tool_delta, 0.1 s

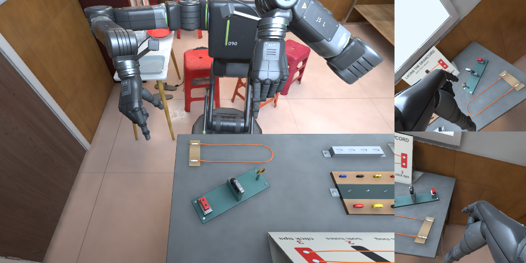R -138 458 388, 41 91 -9, -22 0 -97, 72, tips 15 -12 123, 16 105 124, 6 43 74, -10 40 66, -21 39 60. L 137 369 386, 0 100 0, 10 0 99, 72, tips 15 12 123, 15 -105 124, 6 -44 74, -10 -40 66, -21 -39 60. Base. Camera 593, -2 80 60, 100 2 0

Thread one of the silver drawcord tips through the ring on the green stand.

R500500500500500500489t500510501i499491501m500500501r500500500l501500499 L535478539502504496486t500490502i500515500m500500500r500500500l500500500 B500500500
